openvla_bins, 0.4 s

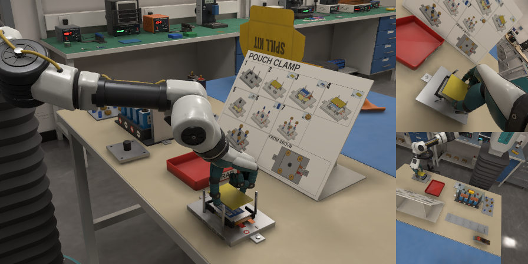R 70 132 841, 1 92 40, 82 -24 52, 35, tips 15 11 125, 15 78 125, 6 43 69, -10 41 61, -21 39 55. Base. Camera 514, -1 -92 -40

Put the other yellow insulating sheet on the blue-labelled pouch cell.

128 131 130 128 131 130 52 128 128 128 128 128 128 128 128 128 128 128 128 128 128 128 128 128 128
